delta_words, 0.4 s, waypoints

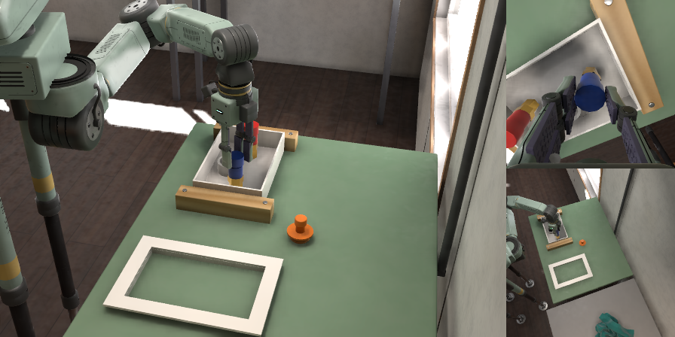R -30 731 1116, 0 100 0, -68 0 -73, 35. Base. Camera 827, 1 57 83, 100 -1 0

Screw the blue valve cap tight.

R right 1 ccw 35 open 11 B500500500
